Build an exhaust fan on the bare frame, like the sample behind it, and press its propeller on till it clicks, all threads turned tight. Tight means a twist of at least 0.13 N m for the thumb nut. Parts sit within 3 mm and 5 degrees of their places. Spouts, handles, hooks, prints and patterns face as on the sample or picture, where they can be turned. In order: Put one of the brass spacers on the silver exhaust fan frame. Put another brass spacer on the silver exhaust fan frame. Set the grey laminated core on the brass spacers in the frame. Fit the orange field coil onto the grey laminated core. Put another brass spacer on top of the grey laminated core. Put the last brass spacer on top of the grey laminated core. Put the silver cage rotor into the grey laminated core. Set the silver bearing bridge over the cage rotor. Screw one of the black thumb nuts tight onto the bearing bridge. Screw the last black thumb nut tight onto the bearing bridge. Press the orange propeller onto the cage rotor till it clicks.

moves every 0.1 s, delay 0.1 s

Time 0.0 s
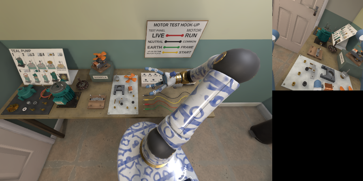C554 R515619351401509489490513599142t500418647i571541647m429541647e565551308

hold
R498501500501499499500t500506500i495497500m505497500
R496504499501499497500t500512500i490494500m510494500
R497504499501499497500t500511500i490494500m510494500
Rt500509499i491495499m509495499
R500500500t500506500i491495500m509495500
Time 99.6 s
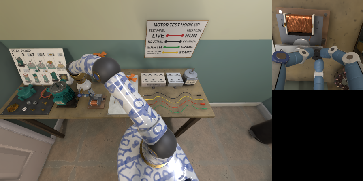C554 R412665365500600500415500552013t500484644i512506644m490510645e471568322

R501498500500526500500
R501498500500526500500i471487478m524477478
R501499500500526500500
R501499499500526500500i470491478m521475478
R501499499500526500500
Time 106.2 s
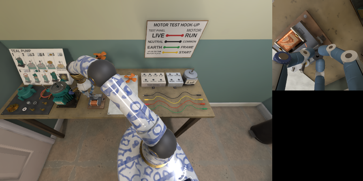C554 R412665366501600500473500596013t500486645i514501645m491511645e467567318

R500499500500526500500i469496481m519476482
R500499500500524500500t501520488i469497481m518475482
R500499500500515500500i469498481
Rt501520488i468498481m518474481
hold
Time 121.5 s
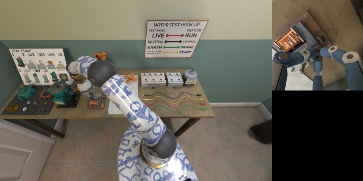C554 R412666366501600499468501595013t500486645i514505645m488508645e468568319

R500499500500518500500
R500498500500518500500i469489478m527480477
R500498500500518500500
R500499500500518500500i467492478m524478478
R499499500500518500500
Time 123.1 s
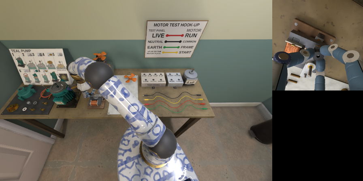C554 R413666366501600499503501600015t500485645i517503646m492512645e466568317

R500500500500484500500t500499500i501499500m499501500
R500500500500490500500t500499499i501500499m499501499
R500500499500496500500t500497499i502501499m498502499
Ri502501499m498502499
Rt500498500m498501500
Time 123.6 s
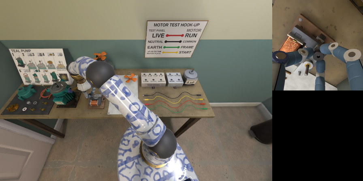C554 R413666365501600499487501599022t500482645i520503645m489514644e467568318

Rt500499501i501502501m497500501
Rt500498501i500505501m495498501
R500493500t500497502i499506502m494498502
R500483500i499505501m495498502
R506473499500498500500m497499501
R514467498500494500500t500499500i500502500m498499500
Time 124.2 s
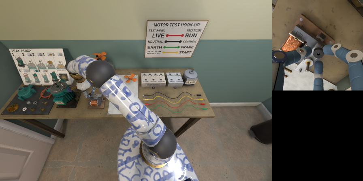C554 R413661365501600499486501599027t500478647i520510647m482512646e469564316

R528478495500488500500t500499500
R541497493500483500500m499500500
R548509492500480500500
R549512492500479500500
R549512492499480499500
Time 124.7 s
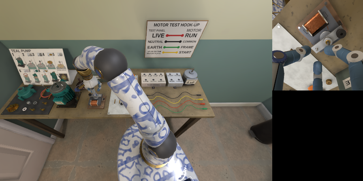C554 R433656362500600500458500591029t500477647i520511647m481511646e484550313

R549512492499480499500
R549513492500479500500
R549513492500479500500
R545514492500481500500
R540517493500484499500
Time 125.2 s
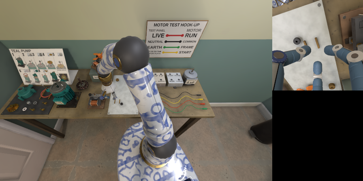C554 R460664357500600500426500568029t500477647i520511647m481511646e498544312

R528518496499489499500
R513518498499494500500
R504514499
R501507500
R500503500
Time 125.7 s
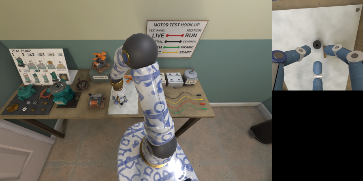C554 R470672355500600499417500556029t500477647i520511647m481511646e499545316

hold
hold
R500509500501500499500
R500519501
R500521500
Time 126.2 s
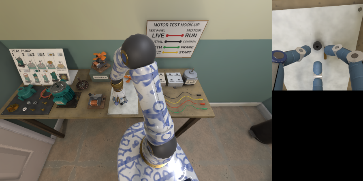C554 R470676355501600500417501556029t500477647i520511647m481511646e497547318

R501519500
R500513500
R500507500
hold
hold
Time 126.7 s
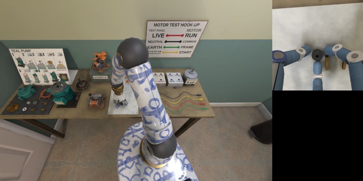C554 R470683355501600500417501556029t500477647i520511647m481511646e495551321

Rt500503500i497499500m502499500
Rt500505500i495498500m504498500
Rt500505500
Rt500505500i495497500m504498500
Rt500501500i499499500m500499500
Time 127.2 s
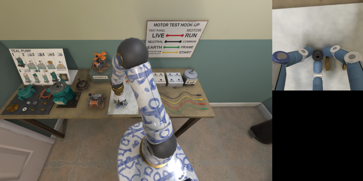C554 R470683355501600500417501556020t500483647i515509647m484509646e495551321

Rt500504498i495496497m505497498
Rt500506497i492495495m508495496
Rt500504498i495497498m504497498
Rt500504498i495497498m504497498
Rt500505498i494497497m506497497
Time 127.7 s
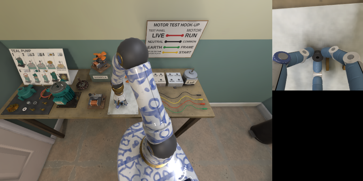C554 R470683355501600500417501556016t500484646i514508646m486508646e495551321

Ri493496497
hold
Ri494496497
R500498500
R500490500
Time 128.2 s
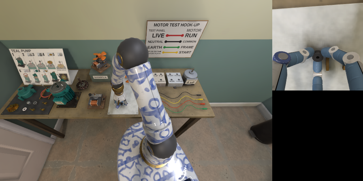C554 R470683355501600500417501556016t500484646i513508646m486508646e495551321

R497481501500499500500
R485475504500493500500
R471472507500488500500
R461473510500484500500t500506498i493496497
R456475511500481500500m506496497
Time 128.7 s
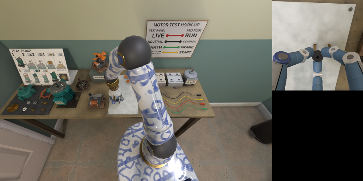C554 R459670358501600501409501542016t500484646i513508646m486508646e495547317

R454477511500481500500t500506497i492495496m507496496
R455478511500481500500t500507497i491494495m509495496
R457479510500482500500t500506497i492495495m507496496
R462481509500484500500t500507497i491494495m508495496
R472490507500488501500t500506497i492495496m507496497
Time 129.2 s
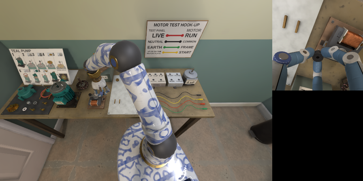C554 R435657364502600500400502508015t500485646i513508646m486508645e488553320

R482498505500493501500t500507497i491495496m508495496
R492502503500497501500i491494495m509495495
R498504500
Rm509495496
Rt500505498i494496497m505497498
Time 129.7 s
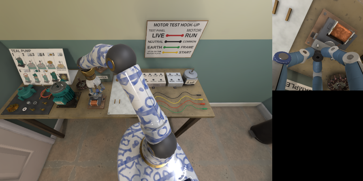C554 R430658365501600500400501501015t500484646i513508646m486508645e486556322

hold
hold
R500505500500500499500i494497497m506497497
R500510500
R500512500499500499500
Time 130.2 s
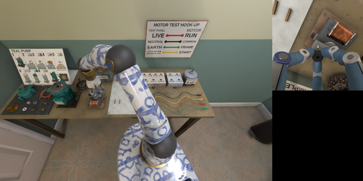C554 R430660365501600500400501501016t500484646i513508646m486508646e485557322

R501511500
R500508500
R500506500
R500505500
R500504500
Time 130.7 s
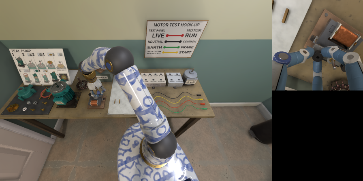C554 R430665366502600499400502501016t500484646i513508646m486508646e484559324

hold
Ri493496496
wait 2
Rt500503499i496498499m503498499
R502499500t500501500i500500501m501500500
R511498500t500499500i501501500m499501500
R517498501501500501500t500498500i501500500m499501500
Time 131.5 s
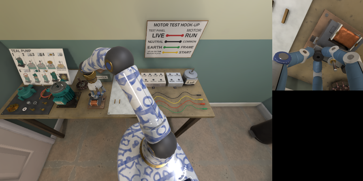C554 R432665365502600499400502501019t500485646i515511647m485510646e485558324

R504499507501500501500t500496500i501499499m498499499
R487499512t500496500i500497498m499498499
R481500507m499499500
R487500498
R495500484t500499500i496500498
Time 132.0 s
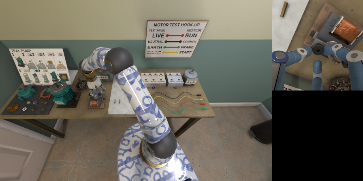C554 R428664368501600500400501501025t500479647i518510646m483509646e483560325

R500500476i499500500
R510500487
R520500505t500503499i501500501
R517500513m500498499
R507501513t500501500m502494498
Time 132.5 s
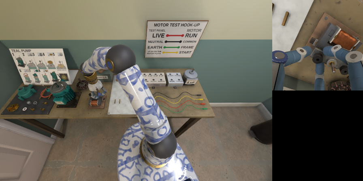C554 R433665365500600501400500501027t500479646i518510646m481513647e486557323

R490500513t500499500m502496498
R479500512t500499500m500499500
R484501497
R495500480i495501498
R503499479m500501500
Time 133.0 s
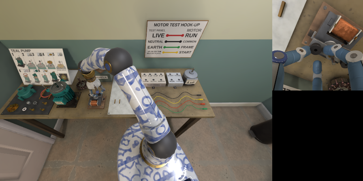C554 R428665365501600500400501501028t500476647i518510646m482510646e482559323

R508500489t500504499i500501500
R517500503
R521499512t500501500m500499500
R506500515
R486500515t500499500m502496499
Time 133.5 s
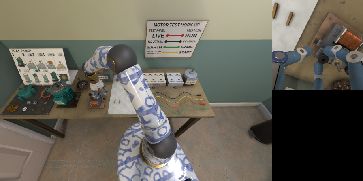C554 R433665367500600500400500501027t500479646i520510647m481511646e485557324

R480501507m500499500
R486501498i494501499
R494500484i497500499
R501499476
R510499488
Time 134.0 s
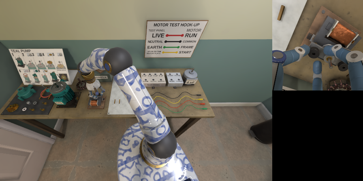C554 R428665363501600501400501501028t500477647i519510646m482510646e483558322

R520500505
R517500513m500499500
R506500513
R489500514m501497499
R479500512m500499500
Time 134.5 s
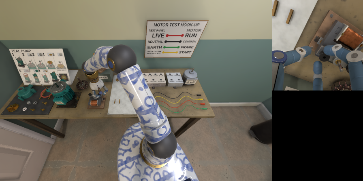C554 R431665368501600500400501501030t500478646i524509647m481511646e484559325

R484501497
R495501480
R503499479
R508499488
R517500503t500502500
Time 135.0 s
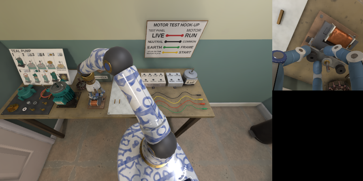C554 R429665362501600501400501501028t500478646i518511646m481511647e484557322

R521500513
R505500516
R485500514
R480500506i498502500
R487501498i494502500
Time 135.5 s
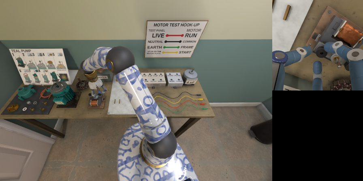C554 R429665368501600500400501501029t500479647i521510647m481511647e483560325

R494500484i497501500
R499500476i499500500
R504500490
R508500509
R507500512
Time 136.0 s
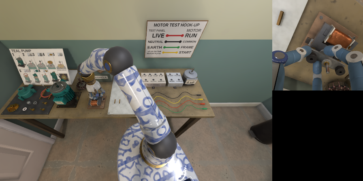C554 R429665364501600501400501501027t500479647i519511647m481511647e484558323

hold
hold
hold
R511500500
R517500501
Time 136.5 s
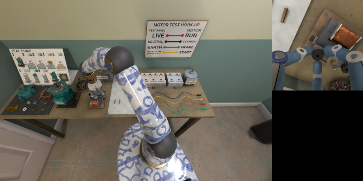C554 R432665365501600500400501501027t500479647i519511647m481511647e485558324

R503499507
R484500512
R480500507
R487500498i494502499
R494500484i497501499
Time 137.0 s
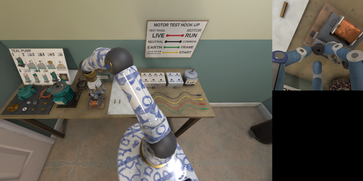C554 R428665368501600500400501501028t500478647i520511647m481511647e483561325

R500500476
R510500487
R520500505
R517500514
R506500514m502494499
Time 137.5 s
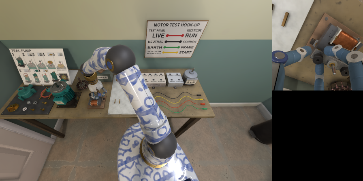C554 R433665365500600500400500501029t500479647i518511646m480513647e486557323

R489500513m502497499
R479500511m501499500
R484500497i495501499
R494500481i494502499
R503499479i498501500
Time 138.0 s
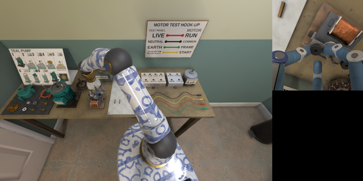C554 R428665365501600501400501501029t500476648i519510646m481511647e482560324

R508500486i499501500
R517500502
R521499513
R506500517m500496499
R489501516m499491499
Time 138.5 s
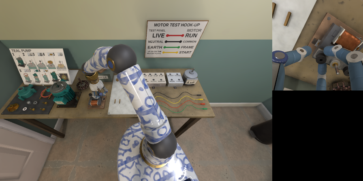C554 R433665367500600500400500501029t500479647i520510647m482514647e485558324

R481500507m500496499
R486500500i494505500m499498500
R498500494i495503500
R507499491500497500500i497500500m501499500
R507499494500483500500t500504498i496498498m504498498
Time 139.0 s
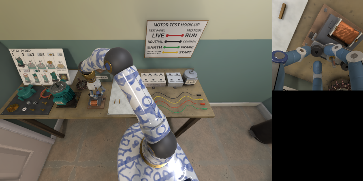C554 R429665366501600500400501499027t500478647i518511647m481511647e483559324

R503499498500469500500t500508497i492495496m509495496
R501500500500464500500t500501500i500499500m500500501
R500500500500466500500i502501501
R500499500500480500500t500496502i504501502m497503502
R500499500500494500500t500498501i502501501m499501500
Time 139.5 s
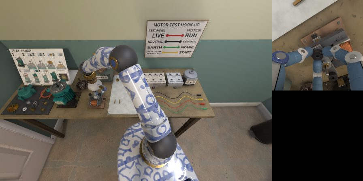C554 R430665365501600501415501447023t500481646i517510646m483510647e487559327

R500500500
Rt500503500i498499500m503498500
Rt500505500i496498500m504497500
Rt500505500i496497500
Rt500504500i495497500m504498500
Rt500507496i491495495m509495495
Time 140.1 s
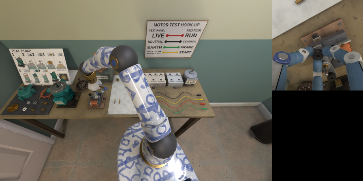C554 R430665366501600501416501446017t500484647i515509647m486508647e487559327

Rt500513493i484491490m516491490
Ri483491489m516491489
Ri485492491m514492491
Rt500511494
Rt500512494i485492491m515492491
Ri484492491m515491491
R500499500500502500500t500513493i483491490m516491490
R500499500500511500500
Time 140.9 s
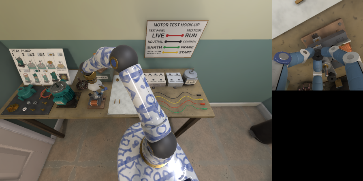C554 R430665366501600501415501447014t500485646i514508646m487507646e487560327

R500499500500521500500
R500499500500525501500i483492490m516490490
R500499500500525500500i481494490m515488490
R500499500500526500500t500513493i479495488m515487489
R500499499500526500500t500515492i476494486m517485487
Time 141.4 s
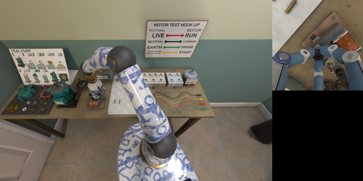C554 R430665366501600500401501485014t500485646i516505646m489509646e484559324

R500499499500526500500t500517490i473493484m519483485
R500499500500526500500t500519489i472492482m521482483
R500498500500526500500i471492482m521481483
R500498500500526500500m521481482
R500499500500526500500t500519489i470493481m521480482
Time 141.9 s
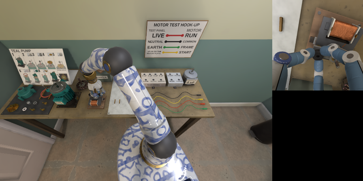C554 R430665365501600500406501534014t500486645i515505646m489509645e482558322

R500499500500524500500
R500498499500515500500
Rm519479483
hold
hold
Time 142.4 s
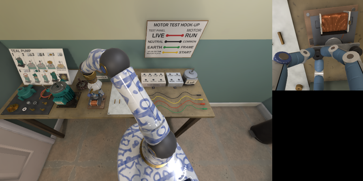C554 R430665365501600500419501559013t500486645i515506646m490509645e480558320

R500499499500491500500t500510495i485495492m511490493
R500499499500483500500t500501500i499500500m501500500
R500499499500480500500t500499500i501500500m499501500
R500499500500481500500t500498500i501501500
R499499500500488500500t500498499i501501499m499501499
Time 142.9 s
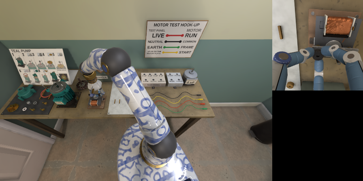C554 R430665365501600500408501538018t500484646i517507647m487510646e482558322

Rt500498499i502501499m499501499
Rt500497499m498502499
R501500500t500498500i502501500
R501499500i501501501m497501501
R500490500t500499501i501502501m496500501
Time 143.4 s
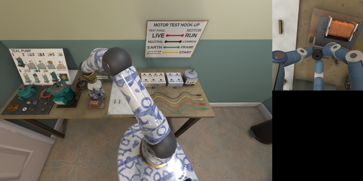C554 R430665365501600500405501532023t500480645i518508646m486512645e482558322

R502482503t500496501i503504501m494501501
R513484514t500494501i504504500m493502501
R525491527
R532499534
R534504536
